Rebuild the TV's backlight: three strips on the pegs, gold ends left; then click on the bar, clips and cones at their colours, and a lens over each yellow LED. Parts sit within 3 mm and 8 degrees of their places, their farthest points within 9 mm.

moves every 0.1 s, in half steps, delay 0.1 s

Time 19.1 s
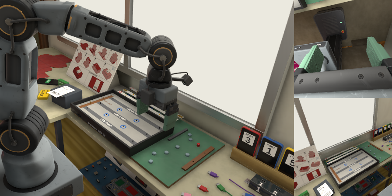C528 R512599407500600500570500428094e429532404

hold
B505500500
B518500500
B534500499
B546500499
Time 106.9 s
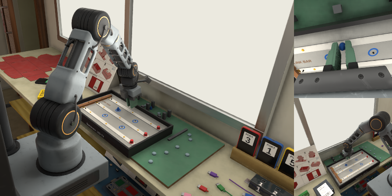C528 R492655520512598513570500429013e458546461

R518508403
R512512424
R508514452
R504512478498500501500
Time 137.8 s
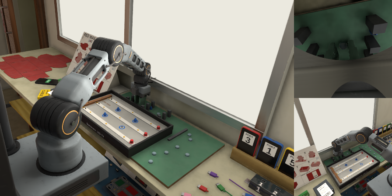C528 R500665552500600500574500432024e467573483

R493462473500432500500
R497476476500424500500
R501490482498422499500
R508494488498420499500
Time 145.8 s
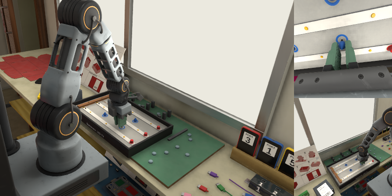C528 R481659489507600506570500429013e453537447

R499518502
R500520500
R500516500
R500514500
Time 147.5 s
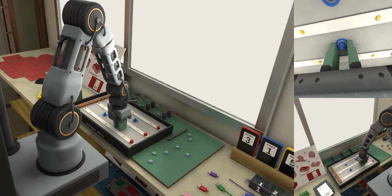C528 R480663489507600506570500429021e455539450

R503482497
R509464492500500500503
R529458473499500502500
R554466453497500503500
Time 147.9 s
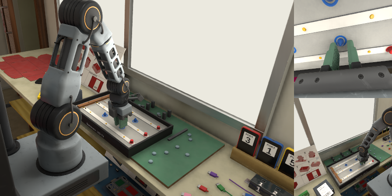C528 R483657487507600506570500429021e453537445

R573478438497500503500
R581486432497500503500
R584494427494500505500
R585500425494500505500
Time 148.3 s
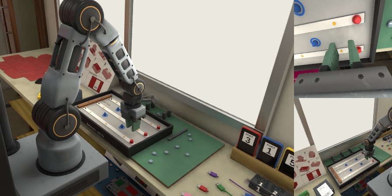C528 R499654473503600504570500429024e458536438

R584506427494500505500
R581508430495500503500
R564514446496500501500
R544518463496500501500
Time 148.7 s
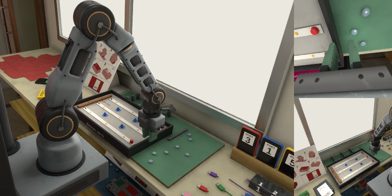C528 R515655459500600501570501429024e467539435

R522512482
R509506492
hold
hold
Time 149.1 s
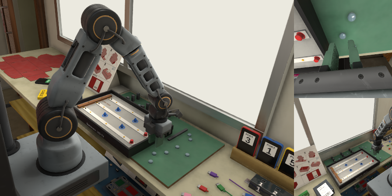C528 R518657456500600500570500429024e470540435

R498520501
R496540501500502500500
R498552501
R500552500
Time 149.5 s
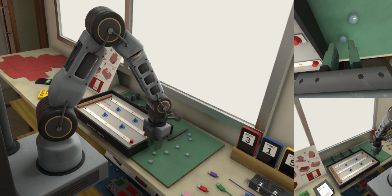C528 R518664456500600500570500428024e475543437

R500542500
R500528500
R500512500
hold
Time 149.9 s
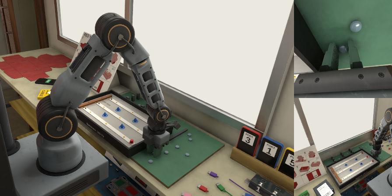C528 R518670456500600500570500428024e479546439

hold
R500500500500500500476
hold
hold
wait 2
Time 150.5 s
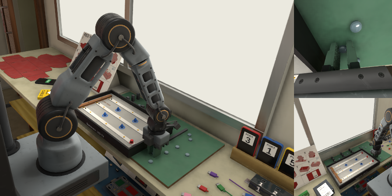C528 R518670456500600500570500428016e479546439

hold
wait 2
R500478500
R499458502
R491442516
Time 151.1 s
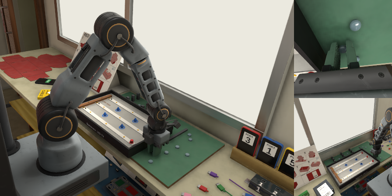C528 R518666457500600500570500428016e476544438

R481440536
R467450563
R455468582
R451482594
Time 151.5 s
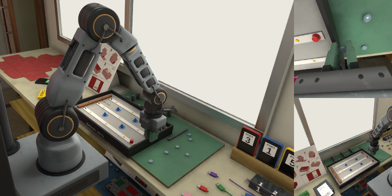C528 R511656468501600499570499428016e466539440

R450492598
R447498599
R446500597
R447500599
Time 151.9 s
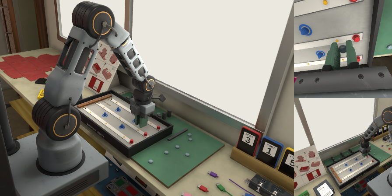C528 R500654489501600499570499428016e462540448

R448502597
R447502599
R447502599
R447502599
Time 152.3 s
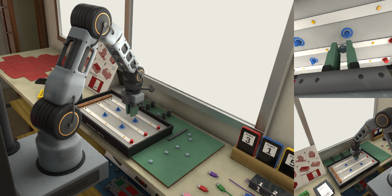C528 R489654509500600499570499428016e459544458

R447502599502500501500
R449502600
R450504598
R451508596
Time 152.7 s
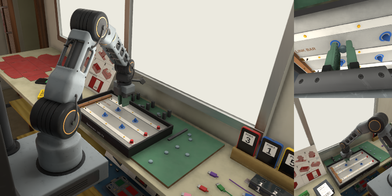C528 R478655530500600500570500428016e455550469

R453510588
R464516566
R480522540
R493516517
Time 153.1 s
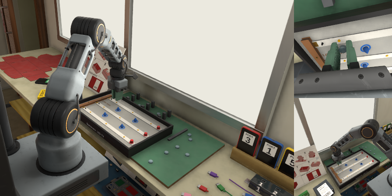C528 R470658544500600500570500428016e452558478

hold
R500500500
hold
R501502498
R502512499
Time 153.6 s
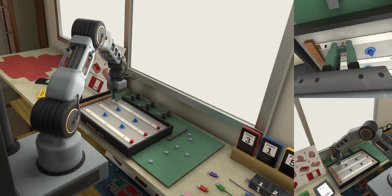C528 R470659545500600500570500428016e452559478

R502520501
R502520501
R500514500
R501514498
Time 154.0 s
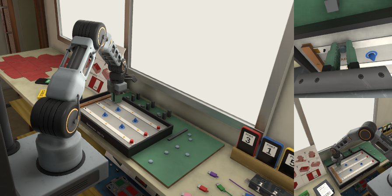C528 R470663545500600500570500428016e453560480

R500516500
R500520500
R500524500
hold
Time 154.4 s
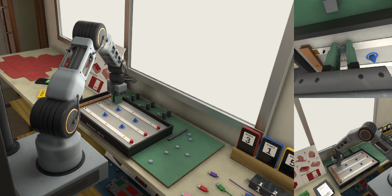C528 R470663545500600501570500428016e453561480

R500522500500500500510
R500512500500500500508
R500502500
R501500498
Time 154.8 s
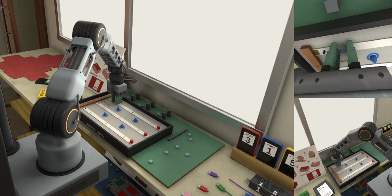C528 R470663546500600501570500428026e453561480

R504500495
hold
hold
hold
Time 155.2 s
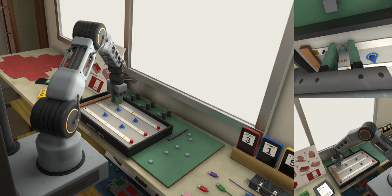C528 R470663545500600501570500428024e453561480

hold
R502484501
R506466502
R525458506
R548462512
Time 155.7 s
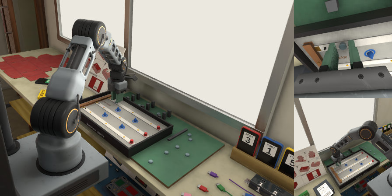C528 R472658545501600501570500428025e453559478

R572474517
R588486520
R594500522
R591506523
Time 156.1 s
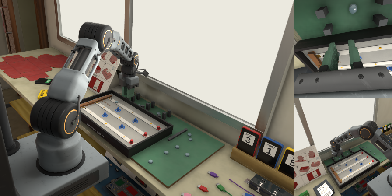C528 R490654550500600501570500428025e461564480

R568514516
R541518510500498500500
R518512503
R506504502
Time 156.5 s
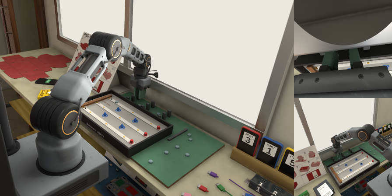C528 R500657552500600500570500429025e467571482

hold
R500500500
R500504500
R500520500498502499500
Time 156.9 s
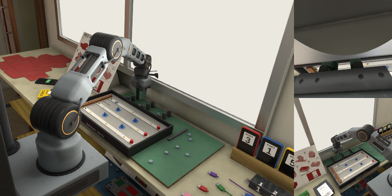C528 R500657552500600501570500429025e467571482

R498538499
R498552499
R500554500
R500542500
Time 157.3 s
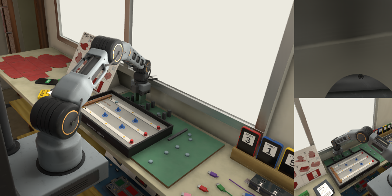C528 R500667552500600500570500428025e467576485

R500526500
R500512500
hold
hold
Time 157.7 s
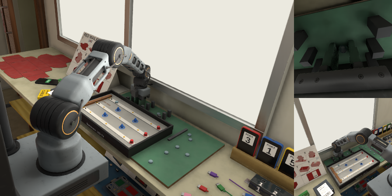C528 R500671552500600500570500428025e468578486

R501498498500500500475
hold
hold
hold
hold
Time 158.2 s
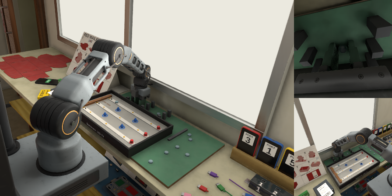C528 R500670552500600500570500428022e468578485

hold
hold
hold
R500482500
R499462496
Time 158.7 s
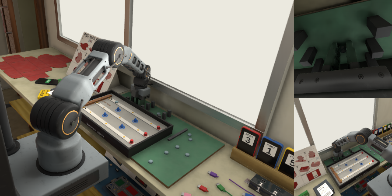C528 R500670552500600500570500428017e468577485

R494442479
R490438457
R485448433
R478468414
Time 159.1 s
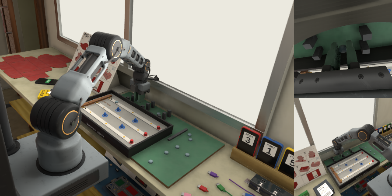C528 R498659546501600500570500428017e465564478

R475490403
R476502405
R481512425
R487518452
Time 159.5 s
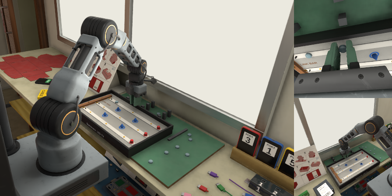C528 R493657527500600500570500428017e462552468

R494514477
hold
R500500500
hold
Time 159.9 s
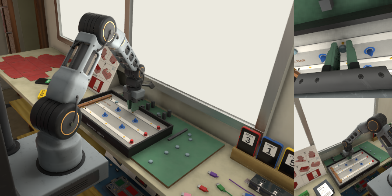C528 R492659522500600500570500428017e462551467

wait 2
R500510500
R502522501
R502522501
R500514500
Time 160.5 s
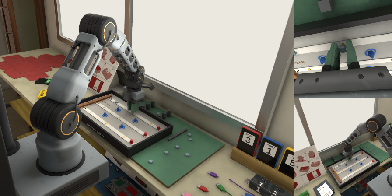C528 R492662522500600500570500428017e463553469

R500512500
R500516500
R500520500
R500524500
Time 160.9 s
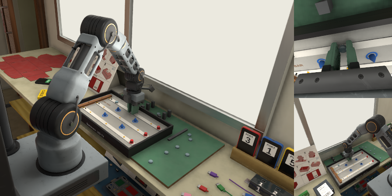C528 R492663522500600500570500428017e463554469

hold
R500522500500500500510
R500510500498500499507
R500500500
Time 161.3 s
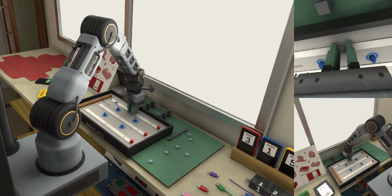C528 R492663522501600501570500428017e463554469

hold
R500500500
hold
hold
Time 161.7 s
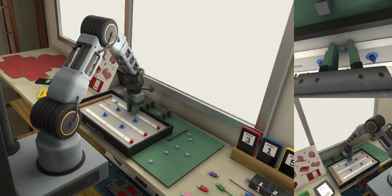C528 R492663522501600499570499428024e463554469

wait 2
R502482501
R506466502
R525458507502500501500
R548464514
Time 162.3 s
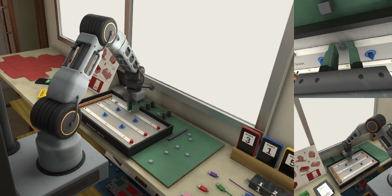C528 R493659523501600499570499429024e463552467

R575474522
R588488526
R594500526
R588506526
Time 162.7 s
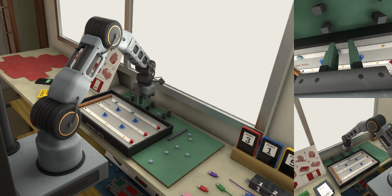C528 R509654527500600500570500429024e471558469

R567512520
R542518513
R519514506
R506504502
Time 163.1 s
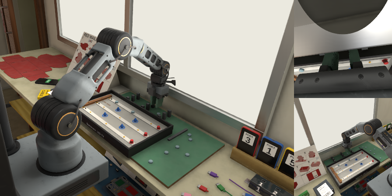C528 R522657531500600500570500429024e476565472

hold
hold
R500520500
R500540500
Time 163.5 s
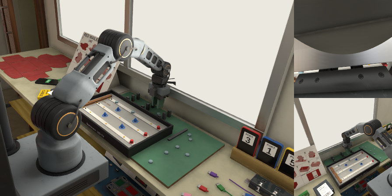C528 R522658531501600500570500429024e477566472

R500554500
R500554500
R498542499
R500526500
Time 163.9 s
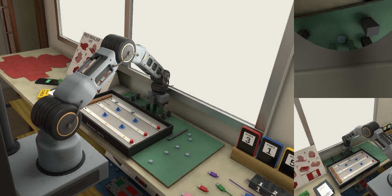C528 R522669531500600500570500428024e479571475

R500512500
hold
hold
R500500500502500501476
hold
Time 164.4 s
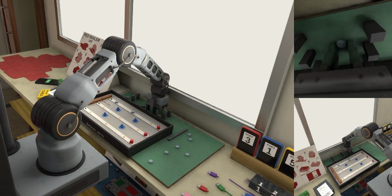C528 R522671531500600500570500429024e479572475

hold
hold
hold
hold
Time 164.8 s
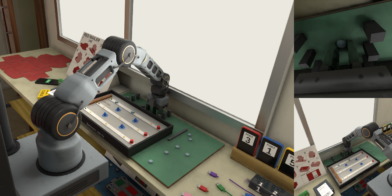C528 R522671531500600501570500428017e479572475

hold
hold
R499478498
R496456493
R492438472
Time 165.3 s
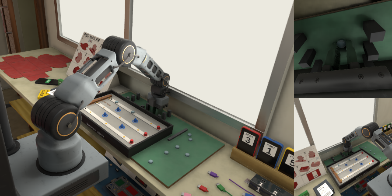C528 R522668531500600501570500429017e478569474

R484438447
R476450420
R471472402
R467492394
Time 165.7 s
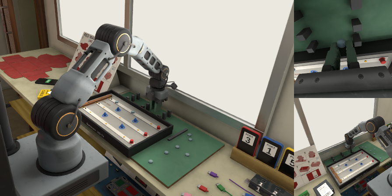C528 R518657518501600501570501429017e473554463

R470504397498500501500
R476514420
R484518447
R491514474
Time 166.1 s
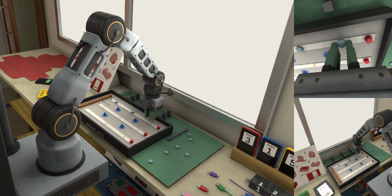C528 R512658499500600501570500429017e470547455

hold
R501500498
hold
hold
R502510501
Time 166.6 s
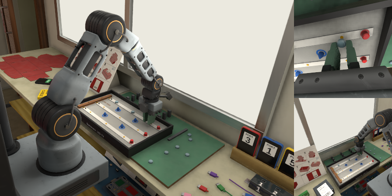C528 R511659497500600500570500429017e470547455

R504522501
R502522501
R502514501
R500512500
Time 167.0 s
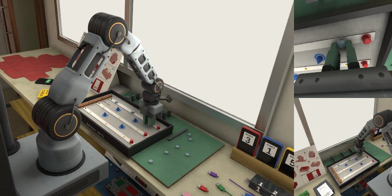C528 R512663497500600500570500429017e472549456

R500516500
R500520500
R502522501
R502524501
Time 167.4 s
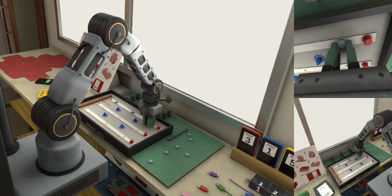C528 R512663497501600501570500429017e472549457

R500520500498500501510
R500510500498500501507
R500502500
R500500500
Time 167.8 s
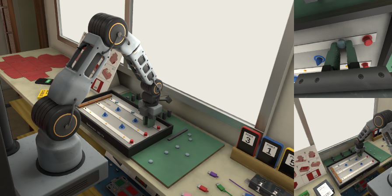C528 R512663498501600501570500429026e472549457

hold
hold
R500500500
hold
